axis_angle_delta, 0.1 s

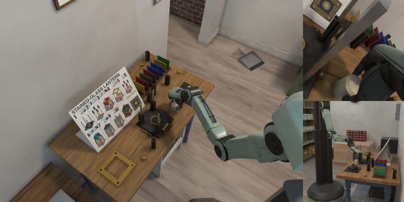R 674 217 49, 9 -12 -99, 81 59 0, 29, tips 19 21 148, 20 86 150, 8 52 89, -13 48 79. Base. Camera -252 419 1285, 61 -3 -79, -5 -100 1

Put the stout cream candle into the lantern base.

position: 0.0 0.0 0.0; gripper: 1.3; thumb: 0.1 1.3 -0.2; index: 0.1 -0.7 -0.2; middle: 0.0 0.0 -0.3; ring: 0.0 0.0 -0.3
base: 0.0 0.0 0.0
